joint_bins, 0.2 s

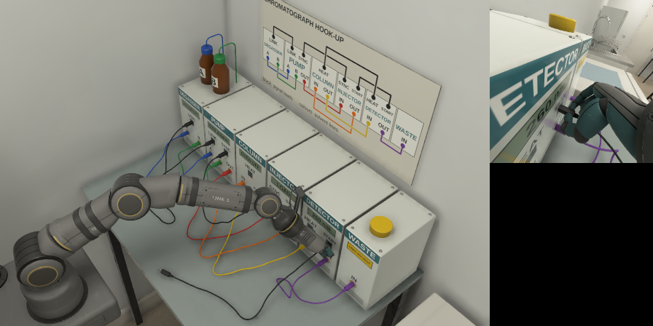R joints 13 56 -26 54 -8 33 86, 649 -340 117, 51 -1 -86, -2 -100 0, 1, tips 14 29 90, 15 48 92, 5 37 53. Torso joints 535. Base. Camera 19 -854 1163, 44 59 -68, 79 -61 -1

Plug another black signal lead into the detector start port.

129 131 129 121 127 136 125 0 126 118 136 125 137 137 128 128 128 128 128 128 128
